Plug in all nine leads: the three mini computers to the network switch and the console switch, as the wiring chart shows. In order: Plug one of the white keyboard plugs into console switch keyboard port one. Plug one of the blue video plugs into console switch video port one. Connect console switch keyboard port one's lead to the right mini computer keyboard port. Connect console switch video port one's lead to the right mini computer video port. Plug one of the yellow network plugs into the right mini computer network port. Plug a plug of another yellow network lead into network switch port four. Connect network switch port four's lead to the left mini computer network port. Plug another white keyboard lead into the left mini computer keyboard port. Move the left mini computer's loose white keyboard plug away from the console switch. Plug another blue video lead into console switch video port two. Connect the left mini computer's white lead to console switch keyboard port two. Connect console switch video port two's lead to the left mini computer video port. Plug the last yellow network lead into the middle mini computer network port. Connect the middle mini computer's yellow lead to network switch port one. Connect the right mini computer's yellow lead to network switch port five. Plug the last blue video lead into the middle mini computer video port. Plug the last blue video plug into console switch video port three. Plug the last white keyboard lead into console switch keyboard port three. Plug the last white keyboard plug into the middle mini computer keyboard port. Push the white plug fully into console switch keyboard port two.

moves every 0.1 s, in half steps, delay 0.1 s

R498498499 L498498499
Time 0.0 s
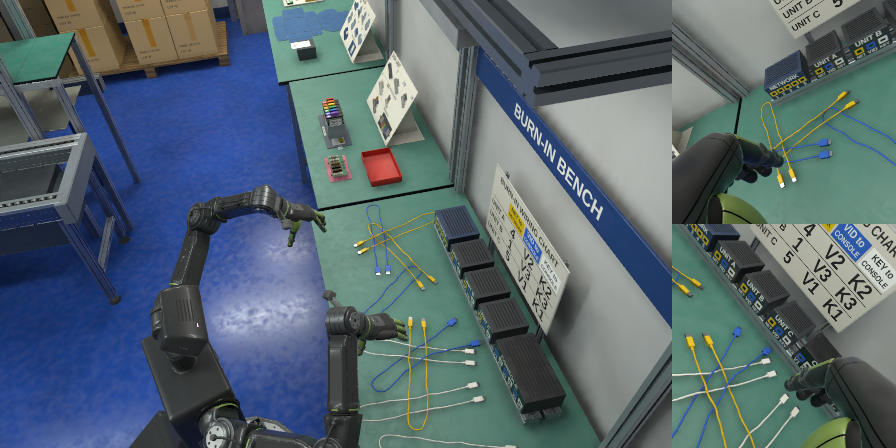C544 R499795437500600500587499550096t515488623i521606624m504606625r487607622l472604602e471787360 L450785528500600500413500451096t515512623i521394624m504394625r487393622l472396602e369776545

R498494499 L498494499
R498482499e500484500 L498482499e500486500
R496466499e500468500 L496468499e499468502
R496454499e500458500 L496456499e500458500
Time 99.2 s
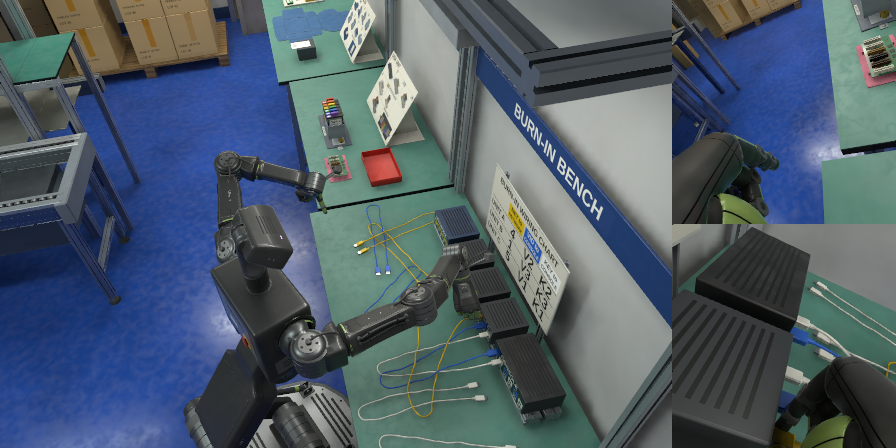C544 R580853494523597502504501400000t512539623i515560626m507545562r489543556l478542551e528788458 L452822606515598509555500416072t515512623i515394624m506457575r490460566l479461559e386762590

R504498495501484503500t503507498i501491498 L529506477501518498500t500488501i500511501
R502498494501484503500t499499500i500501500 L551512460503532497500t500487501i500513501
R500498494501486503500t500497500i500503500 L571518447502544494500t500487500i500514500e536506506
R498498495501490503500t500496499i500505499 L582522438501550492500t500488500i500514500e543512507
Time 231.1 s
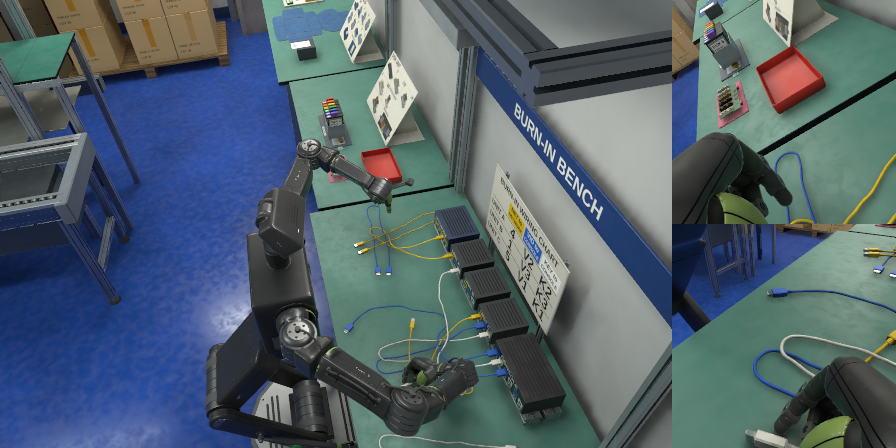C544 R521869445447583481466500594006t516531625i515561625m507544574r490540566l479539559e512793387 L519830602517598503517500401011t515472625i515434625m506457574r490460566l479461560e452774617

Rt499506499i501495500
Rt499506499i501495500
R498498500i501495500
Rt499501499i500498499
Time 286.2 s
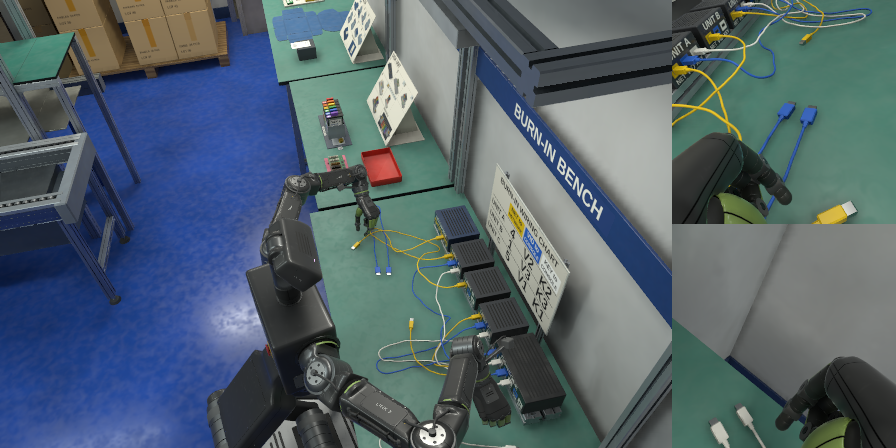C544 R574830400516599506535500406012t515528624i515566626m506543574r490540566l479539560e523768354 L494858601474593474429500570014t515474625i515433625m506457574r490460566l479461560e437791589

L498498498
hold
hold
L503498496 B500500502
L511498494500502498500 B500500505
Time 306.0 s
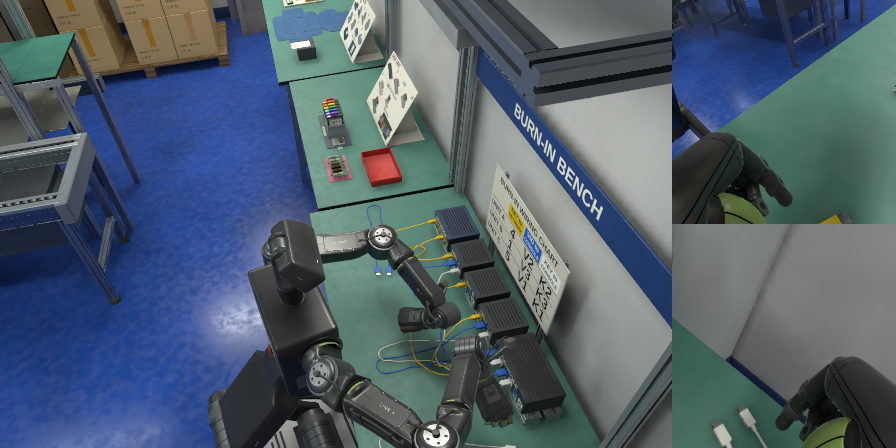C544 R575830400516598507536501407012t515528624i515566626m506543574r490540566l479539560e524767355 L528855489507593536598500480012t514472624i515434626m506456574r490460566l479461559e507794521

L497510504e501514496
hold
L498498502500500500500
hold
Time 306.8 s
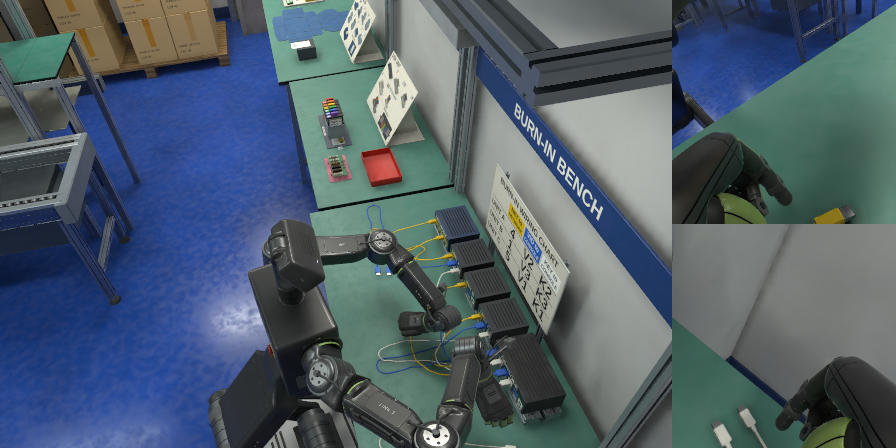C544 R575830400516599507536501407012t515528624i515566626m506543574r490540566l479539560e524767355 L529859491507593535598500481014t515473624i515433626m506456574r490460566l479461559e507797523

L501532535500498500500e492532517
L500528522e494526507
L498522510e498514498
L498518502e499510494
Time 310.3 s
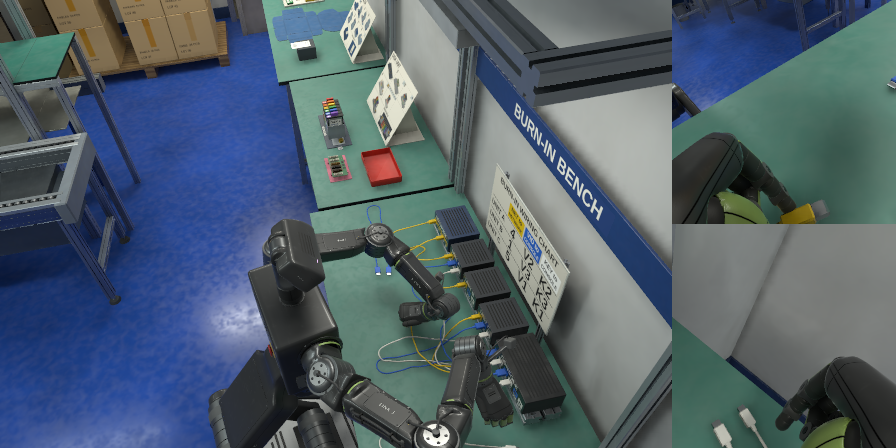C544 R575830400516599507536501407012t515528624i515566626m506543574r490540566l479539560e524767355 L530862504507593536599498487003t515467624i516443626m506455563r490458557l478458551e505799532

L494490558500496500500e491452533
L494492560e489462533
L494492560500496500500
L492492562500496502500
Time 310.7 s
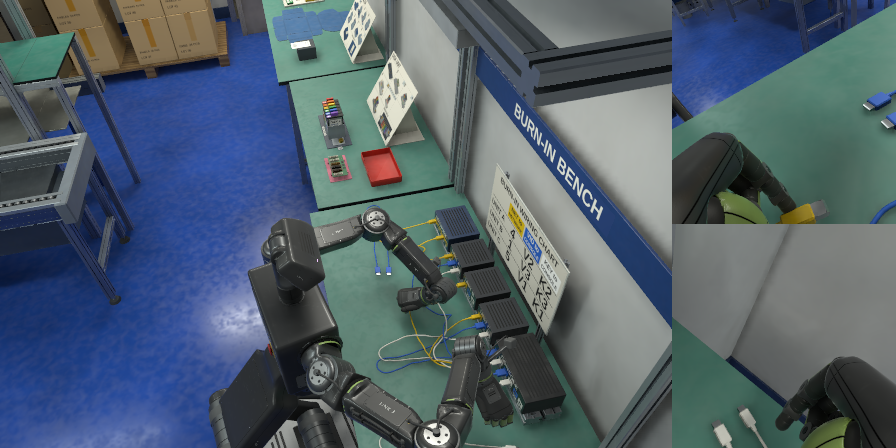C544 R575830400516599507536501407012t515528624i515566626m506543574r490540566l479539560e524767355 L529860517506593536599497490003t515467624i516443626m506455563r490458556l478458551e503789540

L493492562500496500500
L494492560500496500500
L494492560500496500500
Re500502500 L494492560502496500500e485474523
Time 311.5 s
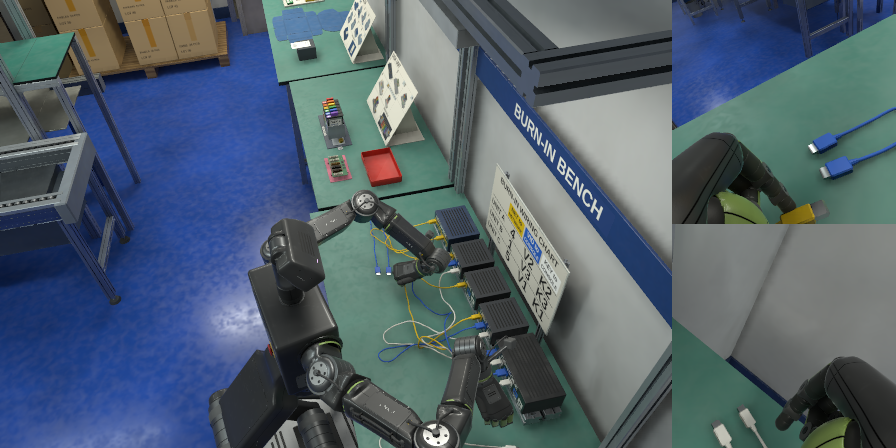C544 R575830400516599507536501407012t515528624i515566626m506543574r490540566l479539560e524767355 L528858544503593536600498496003t515467624i516443626m506455563r490458556l478458551e494782556

L495494534
L496496520
hold
hold
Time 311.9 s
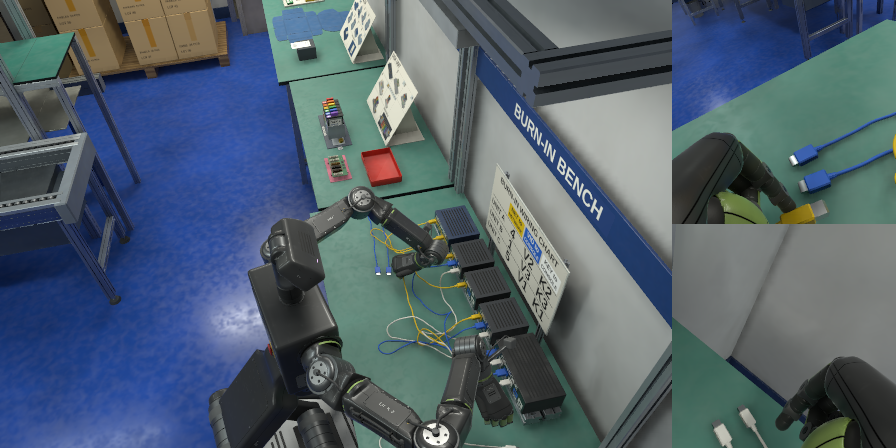C544 R575830400516599507536501407012t515528624i515566626m506543574r490540566l479539560e524767355 L527857549503593536600498497003t515467624i516443626m506455563r490458556l478458551e492782558

hold
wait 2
L498498510
L496496520
L494494538500504500500
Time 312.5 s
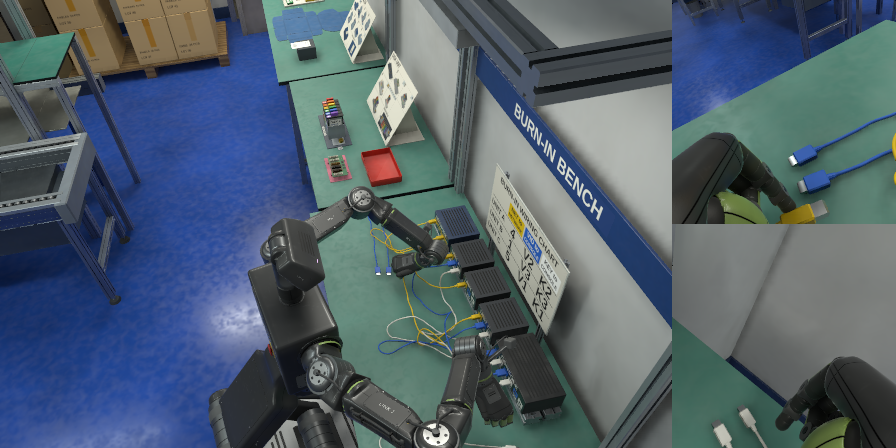C544 R575830400516599507536501407012t515528624i515566626m506543574r490540566l479539560e524767355 L527857550503593536600498497003t515467624i516443626m506455563r490458556l478458551e492782558

L494492552500508500500
L494492558500508498500
L495492562500508498500
L495492562500508500500
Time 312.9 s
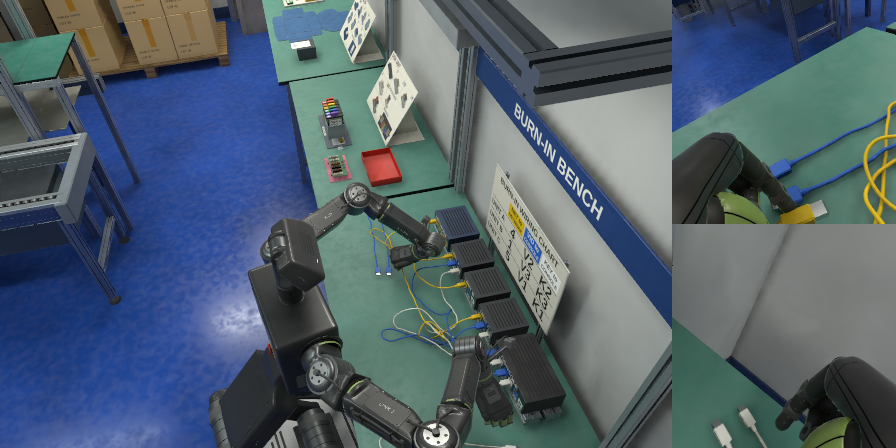C544 R575830400516599507536501407012t515528624i515566626m506543574r490540566l479539560e524767355 L527856560505593536600498492003t515467624i516443626m506455563r490458556l478458551e488780562

L493492562500508500500
L493492562500508500500
L495492564502508500500
L495492562502508500500
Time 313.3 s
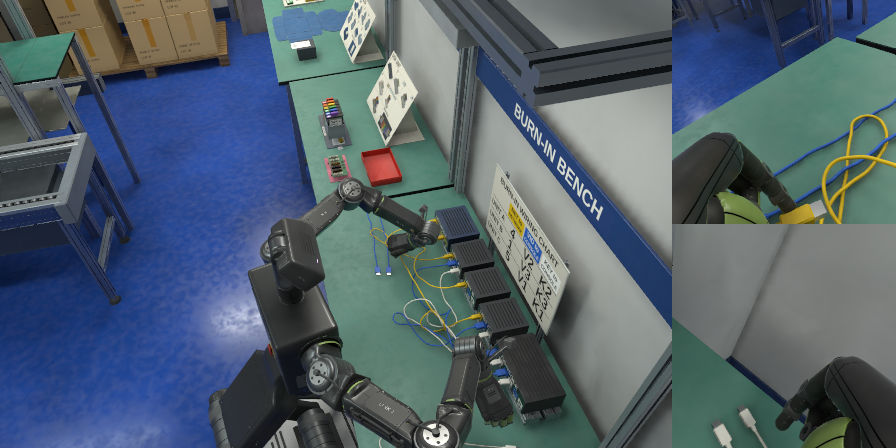C544 R575830400516599507536501407012t515528624i515566626m506543574r490540566l479539560e524767355 L526855573507593535599498486003t515467624i516443626m506455563r490458556l478458551e484779567

L493492556500508500500t502486496i502515495r499499499
L495494544500506500500t502483494i503517493
L496496528500504498500t502485495i503515494
L498498512t501488497i502511496
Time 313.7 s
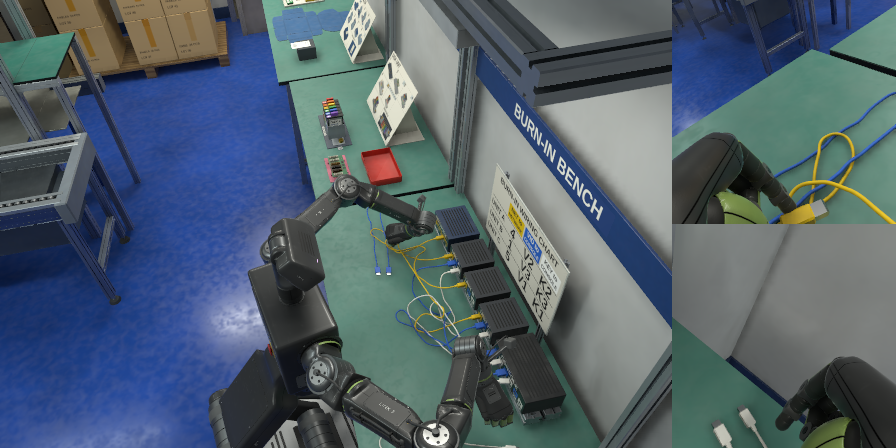C544 R575830400516599507536501407012t515528624i515566626m506543574r490540566l479539560e524767355 L526853584509593535598498481003t516467624i516443626m506455563r490457556l478458551e481778570

L497498504
hold
hold
L505498497500510500500
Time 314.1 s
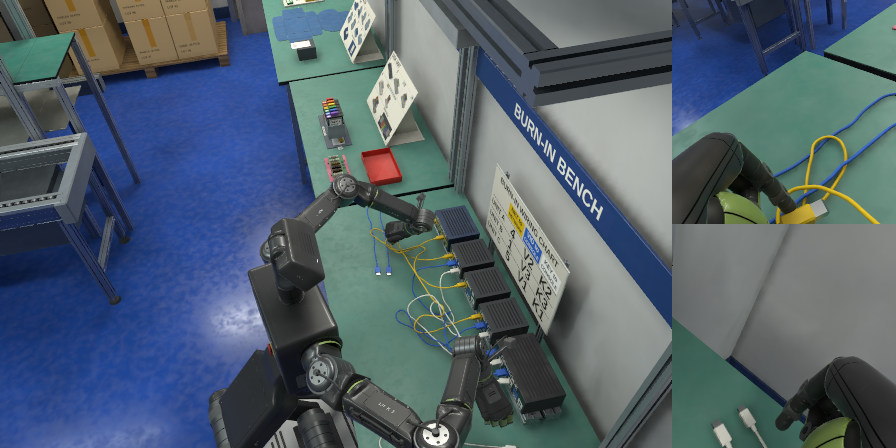C544 R575830400516599507536501407012t515528624i515566626m506543574r490540566l479539560e524767355 L526853586510593535598497480003t516467625i516443625m506455563r489457556l478458551e480778571

L512496492502524500500
L526492485504544499500
L535490479504562499500
L542488476502570498500
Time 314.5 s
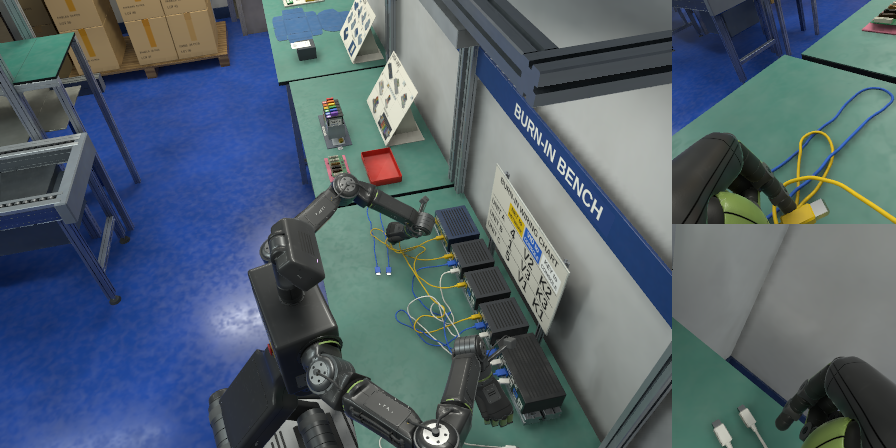C544 R575830400516599507536500407012t515528624i515566626m506543574r490540566l479539560e524767355 L531852583519592534590498457003t516467625i516443625m506455563r489457556l478458551e480775570

L544488474502574498500e486484507
L546488475503576496500e476496518
L546490477503574495500t501487496i502512496e470510525
L545490479501574494500
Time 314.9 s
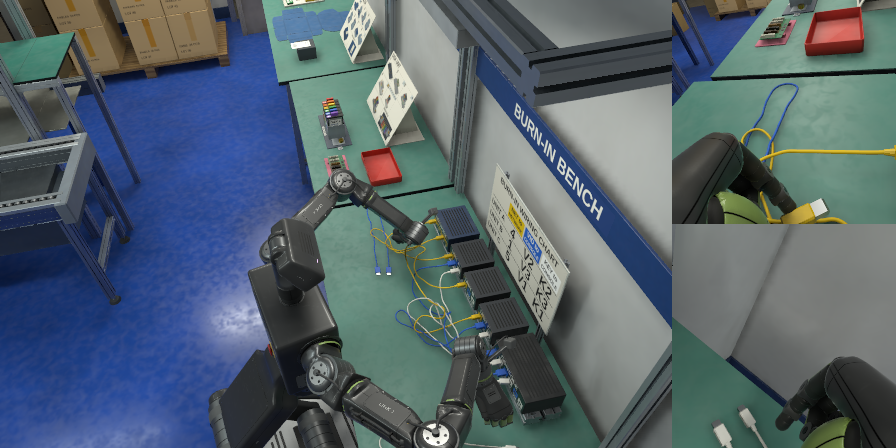C544 R575830400516599507536501407012t515528624i515566626m506543574r490540566l479539560e524767355 L542850577536591520553498415003t516467625i516443626m506455563r489457556l478458551e475774573

L544494483501570496500t501484495i502515495
L545506489501550496500t501482494i503517493
L544516497500524498500t502480493i504519492
L532516502500508498500t502478491i504522490
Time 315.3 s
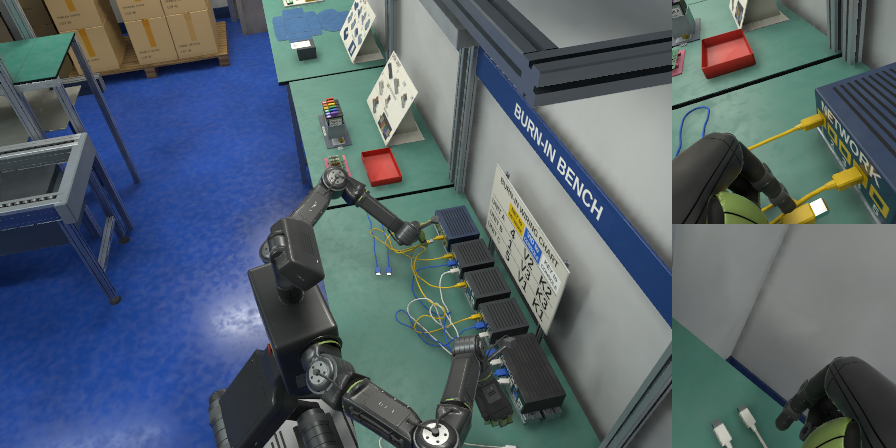C544 R575830400516599507536500407012t515528624i515566626m506543574r490540566l479539560e524767355 L551850573543590504514498401003t516467625i516443626m506455563r489457556l478458551e472774576

L520512504t502475490i503523489
L507504504t502479492i499521490
Lt503487496i501513495m500500499
Lt502489497i500511496
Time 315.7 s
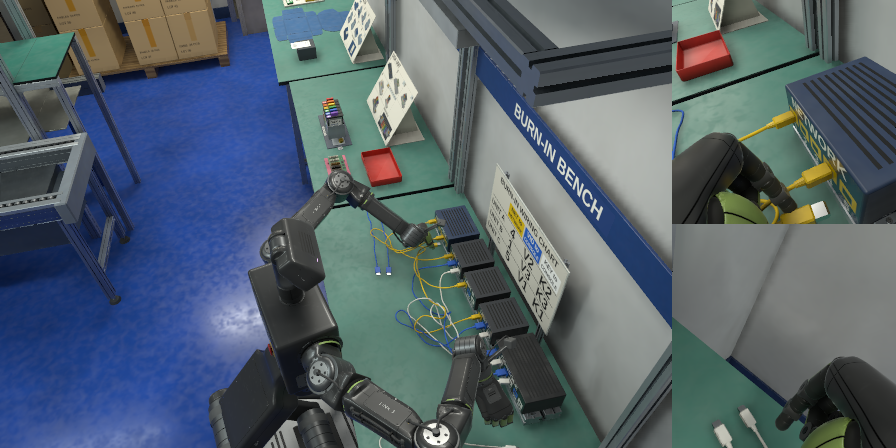C544 R575830400516599507536501407012t515528624i515566626m506543574r490540566l479539560e524767355 L556853573544590503511498401002t515466624i520444626m506455563r489457556l478458551e475776574

Lt503489497
hold
Li502510496
hold
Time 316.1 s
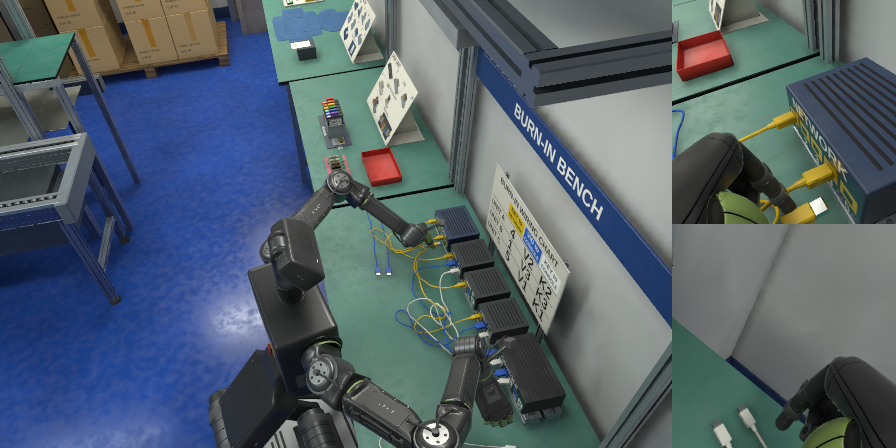C544 R575830400516599507536501407012t515528624i515566626m506543574r490540566l479539560e524767355 L556853574544590503511498401003t517467625i516443626m506455562r489457556l478458551e475776574

hold
hold
hold
Lt499489496m500500501
hold
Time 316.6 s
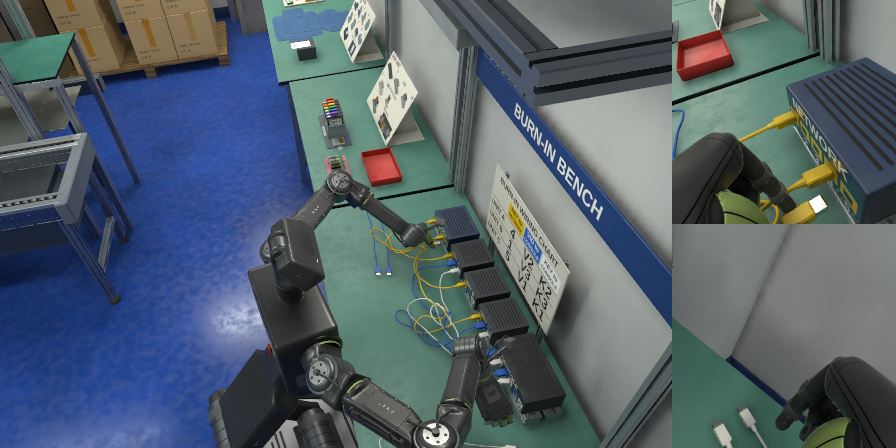C544 R575830400516599507536500407012t515528624i515566626m506543574r490540566l479539560e524767355 L556853574544590503511498401003t518467625i516443625m506455562r489457556l478458551e475776574

L498498500
L504498499499502504500
L512496500501506506500
L516496501503506507500
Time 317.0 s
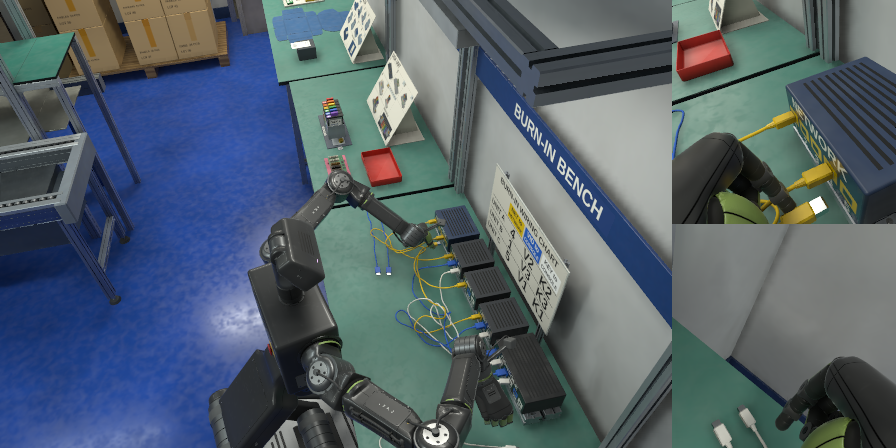C544 R575830400516599507536500407012t515528624i515566626m506543574r490540566l479539560e524767355 L557853574542591502510498401003t517467624i516443625m506455563r489457556l478458551e476776573

L516496499505506507500
hold
L502498500502502502500
hold
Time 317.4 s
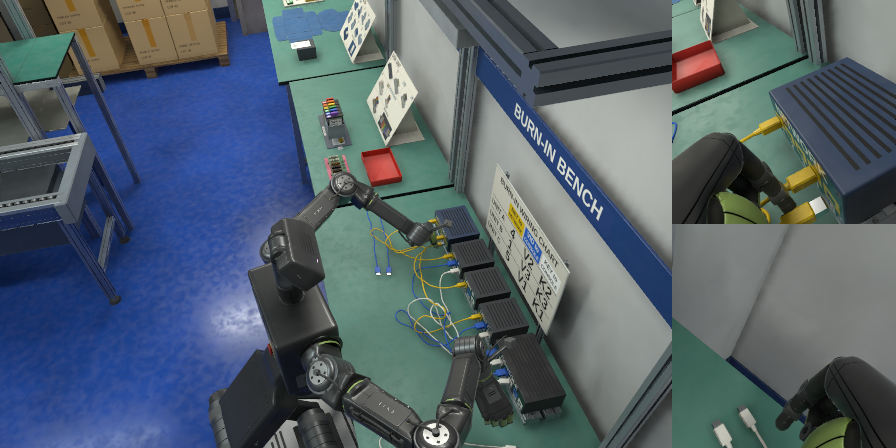C544 R575830400516599507536501407012t515528624i515566626m506543574r490540566l479539560e524767355 L560853573539592503506501400003t517467624i516443625m506455563r489457556l478458551e479776571

hold
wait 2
L500498500
L502498500498502500500
L504498501
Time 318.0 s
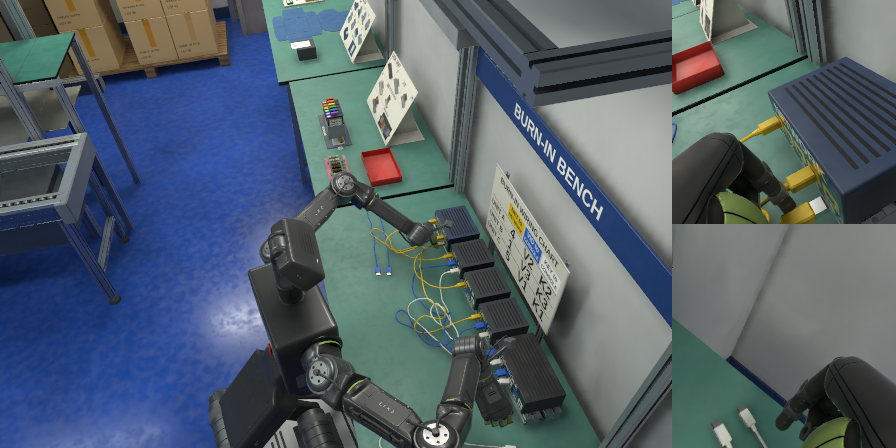C544 R575830400516599507536501407012t515528624i515566626m506543574r490540566l479539560e524767355 L560853573538592503506501400003t517467624i516443625m506455563r489457556l478458551e479776571

L504498503
L504498501
L504498501
L504498503
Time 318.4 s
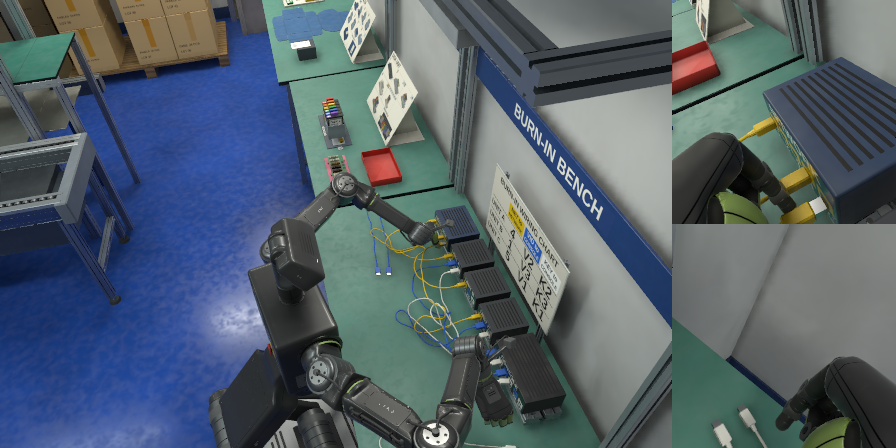C544 R575830400516599507536501407012t515528624i515566626m506543574r490540566l479539560e524767355 L562853573538592502505500400003t517467624i516443625m506455563r489457556l478458551e480777571

hold
Lt501488497i502513496
L502498500t501485496i502515495
Lt502483495i503518493
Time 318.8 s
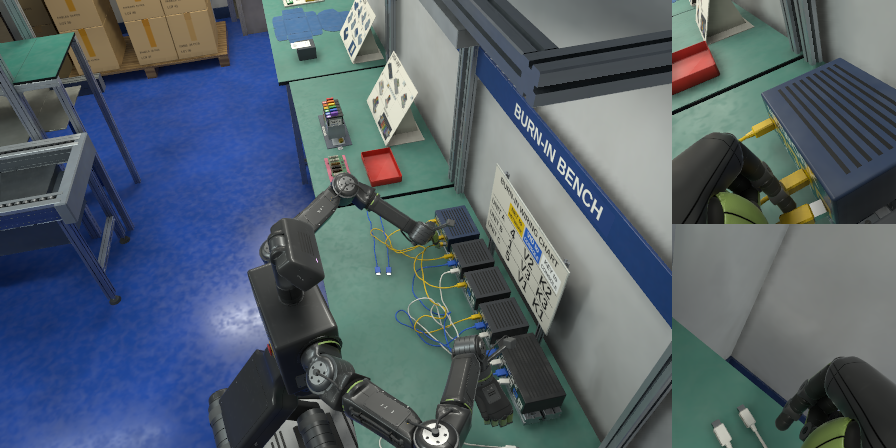C544 R575830400516599507536500407012t515528624i515566626m506543574r490540566l479539560e524767355 L562853574538592502505500400003t515467624i516443626m506455563r489457556l478458551e480777570

Lt503481493i504520491
Lt503479492i504522490
Lt504476491i504524489
L498498498t504477491
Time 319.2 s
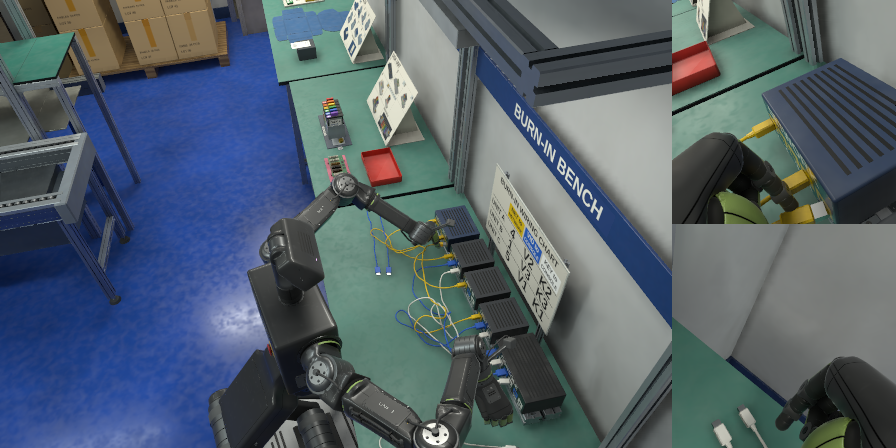C544 R575830400516599507536500407012t515528624i515566626m506543574r490540566l479539560e524767355 L562853574538592502506500400002t515466624i519443626m506455563r489457556l478458551e480777570

L496498497
L490496498500502498500t504480492i504521491
L484496499t503487496i503514495m500500499
L480498500500502500500t502490497i502511496
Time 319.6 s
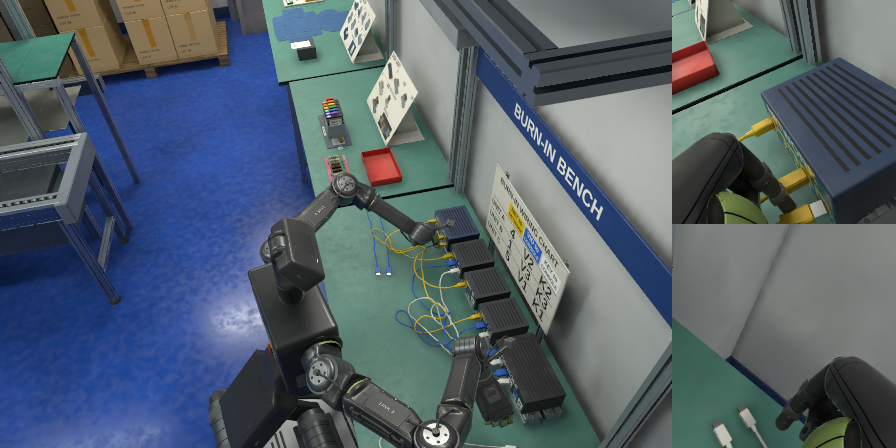C544 R575830400516599507536501407012t515528624i515566626m506543574r490540566l479539560e524767355 L562853573539592502505500400002t515466624i516443625m506455563r489457556l478458551e479777571

L482498498500504500500
L488498500
L492498500t500489497
hold
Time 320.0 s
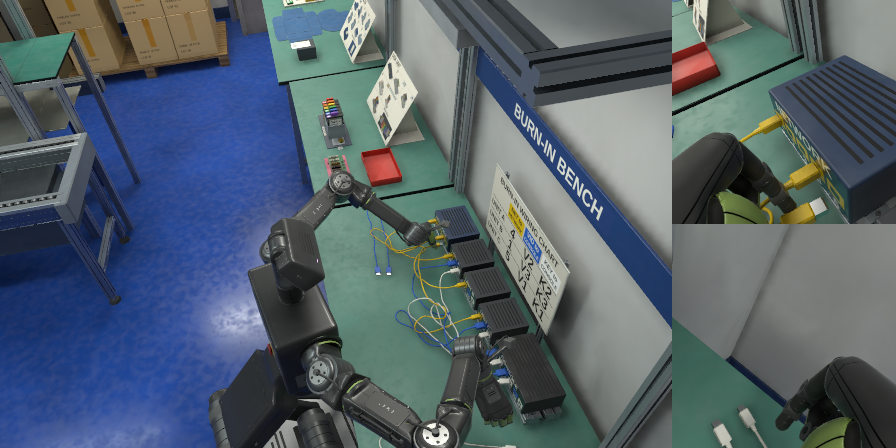C544 R575830400516599507536501407012t515528624i515566626m506543574r490540566l479539560e524767355 L558853573539592501503500400003t517467624i516443625m506455562r489457556l478458551e477776573

hold
hold
hold
hold
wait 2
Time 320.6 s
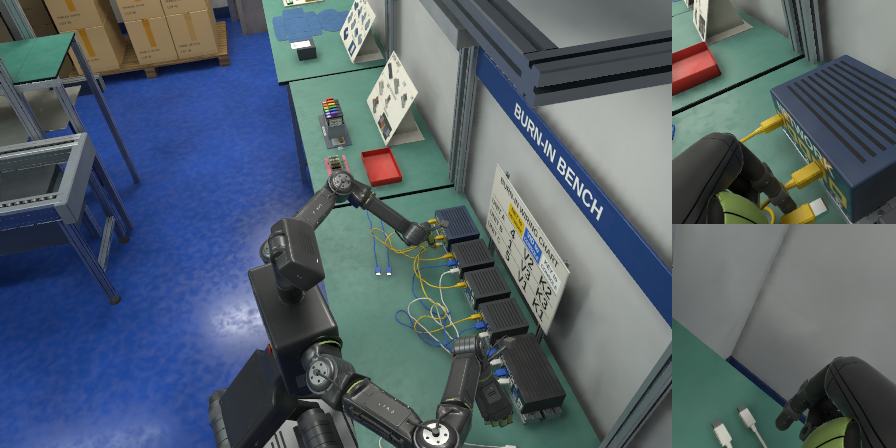C544 R575830400516599507536500407012t515528624i515566626m506543574r490540566l479539560e524767355 L558853573539592501503500400003t516468625i516443625m506455562r489457556l478458551e476776573

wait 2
L498498500500498500500
L500498500500494500500
L505498503498488502500
L507498504496486501500
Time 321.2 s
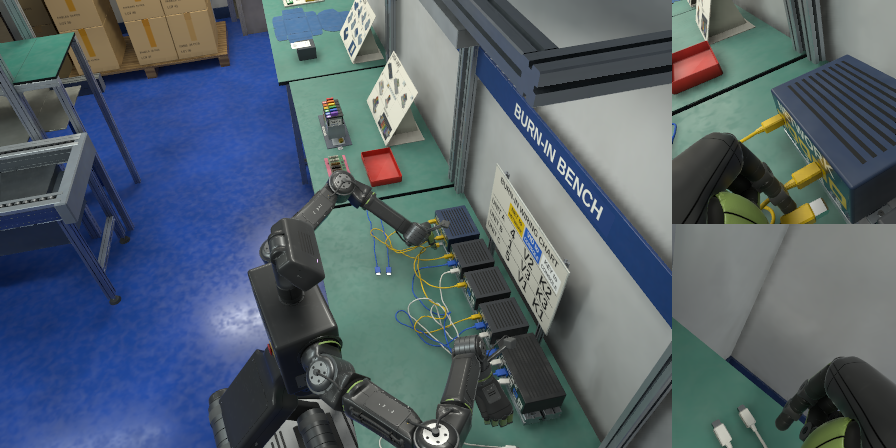C544 R575830400516599507536500407012t515528624i515566626m506543574r490540566l479539560e524767355 L559853573539592503506500400003t516468625i516443625m506455562r489457556l478458551e478776572

L508498502498490500500
L506498501
L505498503
L505498503
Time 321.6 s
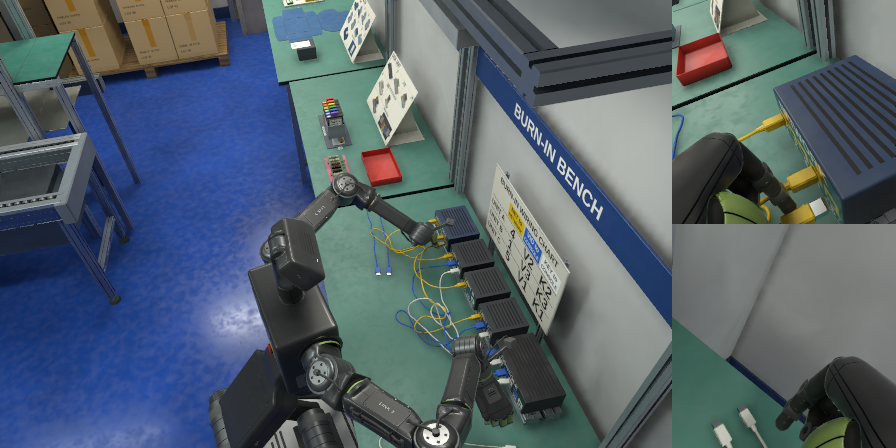C544 R575830400516599507536501407012t515528624i515566626m506543574r490540566l479539560e524767355 L560853574538592504512499401003t516468625i516443625m506455562r489457556l478458551e480777570

L506498501
L506498501
L504498503
L502498502
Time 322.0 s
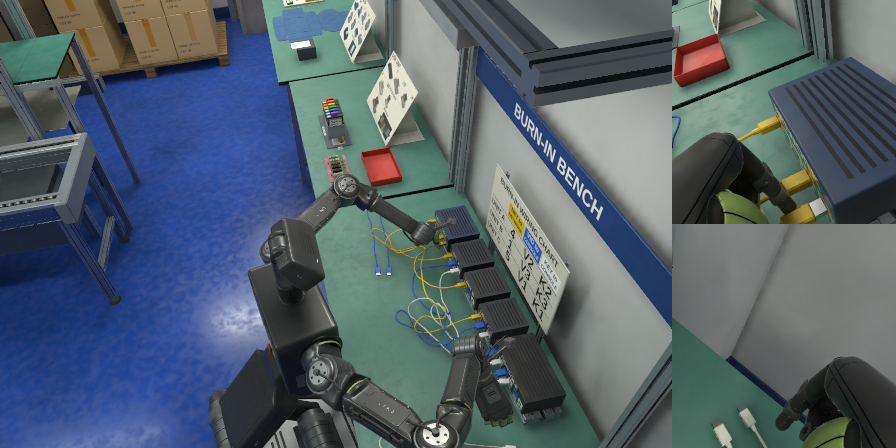C544 R575830400516599507536501407012t515528624i515566626m506543574r490540566l479539560e524767355 L562853574538592504512499401003t516468625i516443625m506455562r489457556l478458551e481778569

hold
Lt501486496i502512496m500500501
Lt501484495i502514495
Lt502482494i503516494
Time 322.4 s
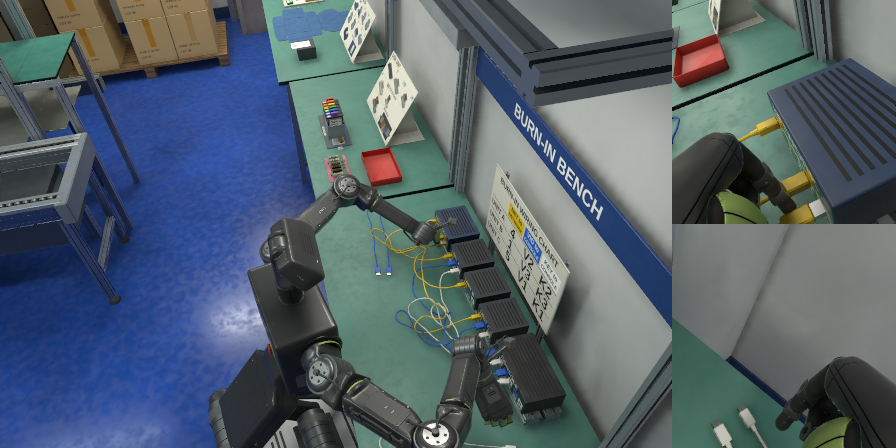C544 R575830400516599507536501407012t515528624i515566626m506543574r490540566l479539560e524767355 L562853574538592504512499401003t515467625i516443625m506455562r489457556l478458551e481778569

Lt503480493i504519492
Lt504475490i505525489
Lt504470487i504531484
L503498496500498498500t503469486i502532483
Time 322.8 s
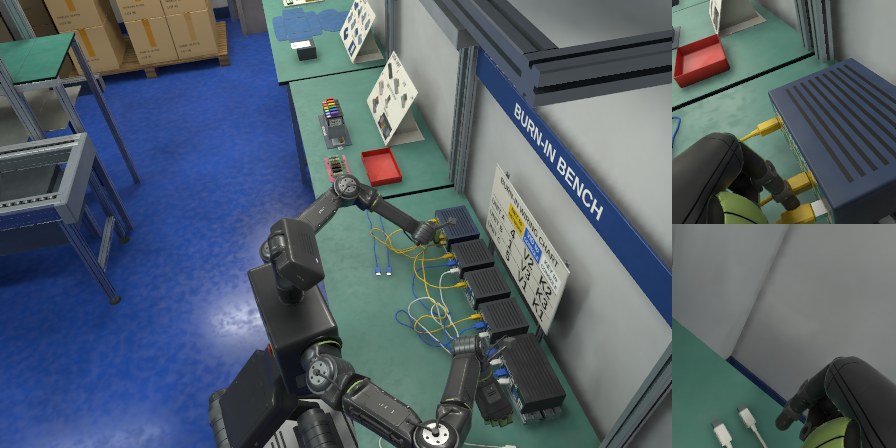C544 R575830400516599507536500407012t515528624i515566626m506543574r490540566l479539560e524767355 L562853575538592504512499401002t516466624i518443626m506455563r489457556l478458551e481778569

L505498497500496498500t504472488i505529486
L506498499t505470486i506530484
L510498500498496498500t505469486i506532483
L513500498498494498500
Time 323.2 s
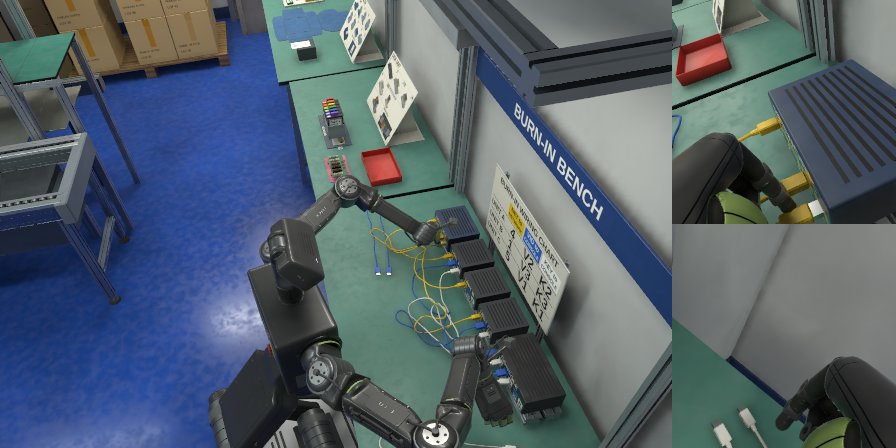C544 R575830400516599507536500407012t515528624i515566626m506543574r490540566l479539560e524767355 L563853574539592505514499401001t515465624i516443626m506455563r489457556l478458551e482778568

L513500498500494498500
L514498501501496496500
L514498501501496496500
L515498499501496496500
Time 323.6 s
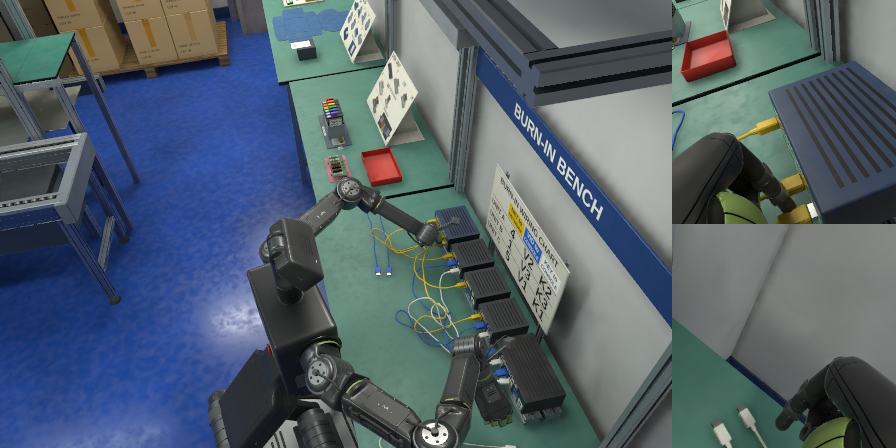C544 R575830400516598507536500407012t515528624i515566626m506543574r490540566l479539560e524767355 L564853575539592507519499402001t513465624i516443626m506455563r489457556l478458551e484779567

L515498497501496496500
L515498497501496496500t510470486i507532483
L515500497
L515500497
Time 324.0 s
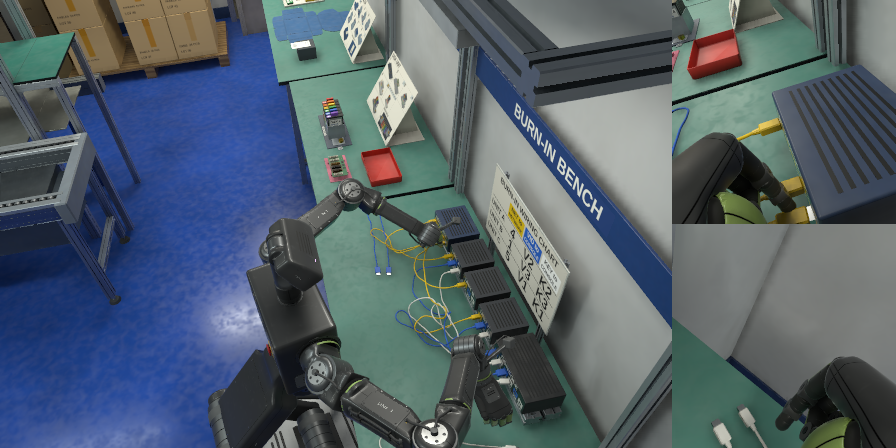C544 R575829400516598507536500407012t515528624i515566626m506543574r490540566l479539560e524767355 L565853575540591509523499403001t511464623i516442626m506455563r489457556l478458551e485780566

Lt507470487
hold
hold
hold
